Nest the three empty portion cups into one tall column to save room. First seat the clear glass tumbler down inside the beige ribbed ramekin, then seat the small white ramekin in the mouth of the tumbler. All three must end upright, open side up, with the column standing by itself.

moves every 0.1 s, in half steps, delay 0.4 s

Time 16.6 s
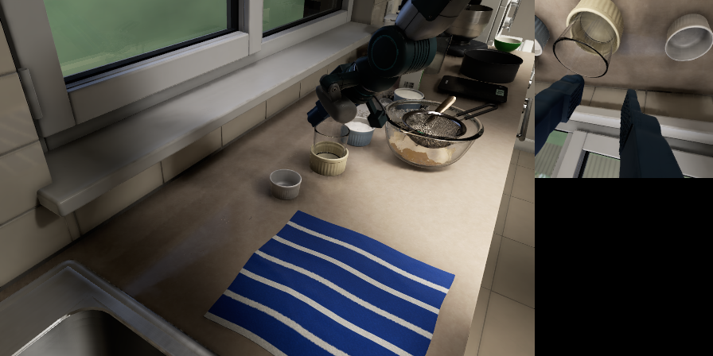C534 R528586436461573556417499444049e584461355

R475542459470494472500
R476548461473494473493
R478548462475494472500
R480546465477494476500
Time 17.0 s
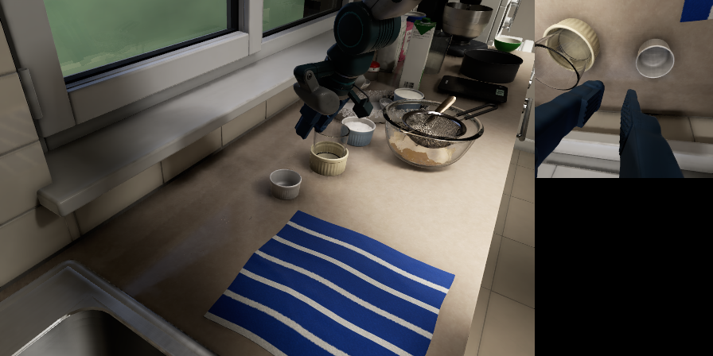C534 R522591428475591533421500439022e580463354

R486534471481496480500
R492524479488496486500
R496508488
R499502494499500498503
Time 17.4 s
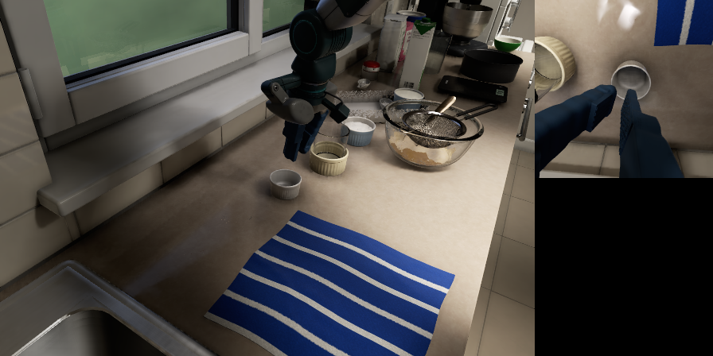C534 R517601420492599515424504436012e572475355

R501496497500500500503
R501496497500500500503
R501496497500500500503
R501496497501500502495
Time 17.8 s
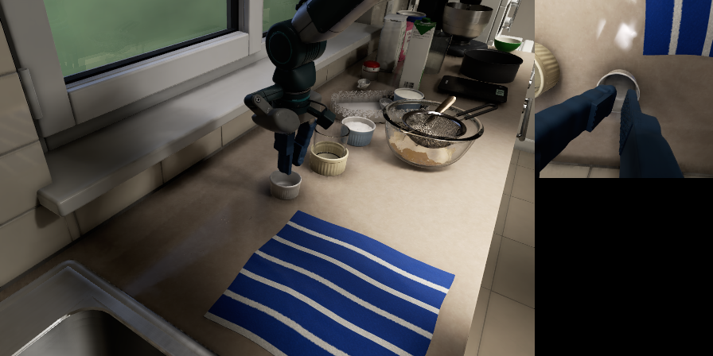C534 R515606417501600507425505434012e567485356

hold
R501498497500500500500
hold
hold
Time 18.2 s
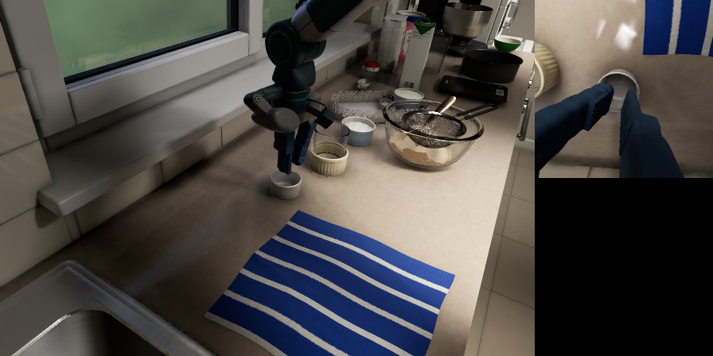C534 R515606417501600507425505434015e567485356

hold
R501504497
R498512501
R496524506
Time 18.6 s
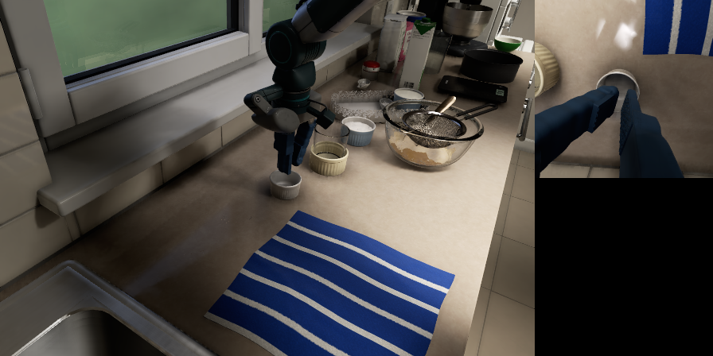C534 R515606417500600507425505434009e567485356

R495530507
R497536504
R499538498
R499532494
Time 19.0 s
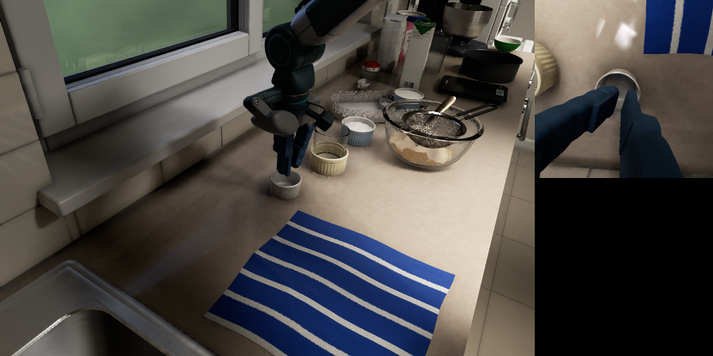C534 R514608418501600507425505434009e567486357

R496522493501498502518
R496512493
hold
R500500496
